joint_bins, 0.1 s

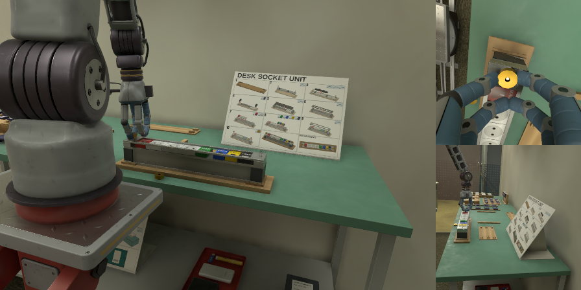R joints -16 15 139 -9 26 9, 630 79 99, 1 -7 -100, 97 25 0, 18, tips 18 -18 146, 18 17 146, -18 6 142, -18 -5 142. Torso joints 392. Base. Camera -65 -368 322, 91 27 -30, 30 -95 4

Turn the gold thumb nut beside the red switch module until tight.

128 128 128 132 131 168 7 128 128 128 128 128 128 128 128 128 128 128 128 128 128 128 128
